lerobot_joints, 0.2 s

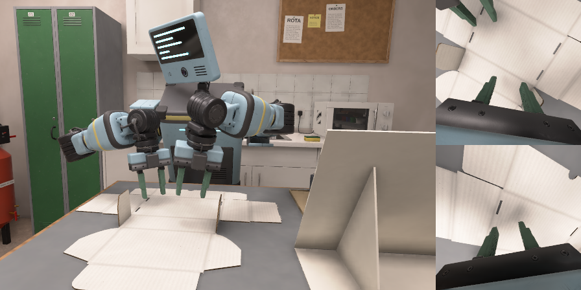R joints 109 30 -66 105 82 -101 40, 507 -98 37, 6 14 -99, -53 85 8, 43. L joints 131 8 -91 54 -70 93 -120, 611 26 79, -14 -19 -97, -22 96 -15, 50. Torso joints 330. Base. Camera 1279 122 300, -99 -5 -15, -5 100 2
{"right_j1.pos": 109.1, "right_j2.pos": 29.7, "right_j3.pos": -66.3, "right_j4.pos": 105.1, "right_j5.pos": 81.9, "right_j6.pos": -100.8, "right_j7.pos": 39.8, "right_grip.pos": 39, "left_j1.pos": 130.7, "left_j2.pos": 7.5, "left_j3.pos": -90.9, "left_j4.pos": 53.6, "left_j5.pos": -70.1, "left_j6.pos": 92.7, "left_j7.pos": -120.4, "left_grip.pos": 46, "t1.pos": 330.0, "forward.pos": 0.0, "left.pos": 0.0, "turn_left.pos": 0.0}

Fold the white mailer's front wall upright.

{"right_j1.pos": 112.9, "right_j2.pos": 30.3, "right_j3.pos": -70.9, "right_j4.pos": 111.0, "right_j5.pos": 86.2, "right_j6.pos": -100.2, "right_j7.pos": 30.2, "right_grip.pos": 55, "left_j1.pos": 129.1, "left_j2.pos": 6.2, "left_j3.pos": -90.9, "left_j4.pos": 52.5, "left_j5.pos": -67.6, "left_j6.pos": 93.2, "left_j7.pos": -112.1, "left_grip.pos": 48, "t1.pos": 328.6, "forward.pos": 0.0, "left.pos": 0.0, "turn_left.pos": 0.0}
